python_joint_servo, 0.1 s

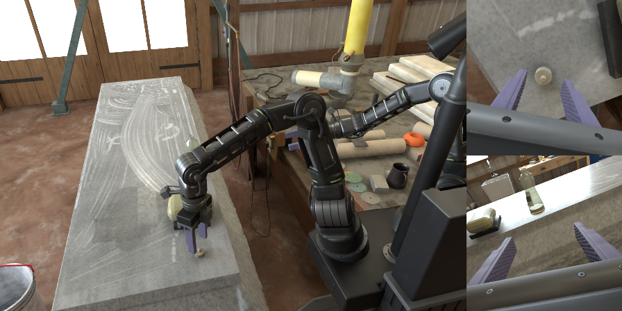R joints -46 25 -25 124 104 50 41, 450 184 357, 21 95 -24, 97 -23 -6, 88. L joints -29 21 -129 106 21 67 128, 93 603 288, 0 1 -100, 78 -62 0, 52. Torso joints 533. Camera -607 652 1052, 81 -18 -56, -23 -97 -1
right.servo_j([-0.807, 0.428, -0.437, 2.167, 1.822, 0.879, 0.723])
right.gripper.move(0.088)
left.servo_j([-0.508, 0.372, -2.244, 1.857, 0.372, 1.174, 2.240])
left.gripper.move(0.052)
torso.move(0.533)

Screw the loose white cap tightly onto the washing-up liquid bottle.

right.servo_j([-0.834, 0.539, -0.372, 2.064, 1.931, 0.842, 0.702])
left.servo_j([-0.496, 0.359, -2.227, 1.853, 0.356, 1.176, 2.242])
